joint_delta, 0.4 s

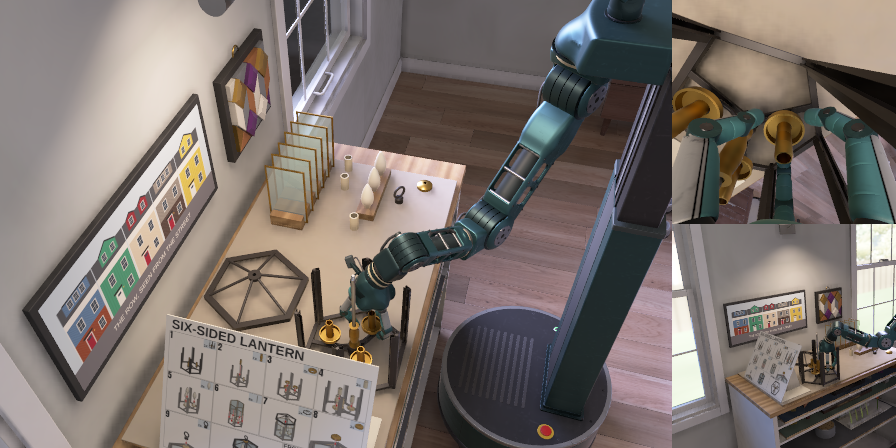R joints -57 33 84 -23 -84 -146, 403 412 897, 0 0 -100, -95 -31 0, 53, tips 0 -35 153, 30 17 153, -30 17 153. Torso joints 672. Base. Camera 174 1267 2116, 23 -66 -71, -95 -31 -3

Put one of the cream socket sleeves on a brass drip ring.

R500546560501403458499t500501500i501500500m500501500
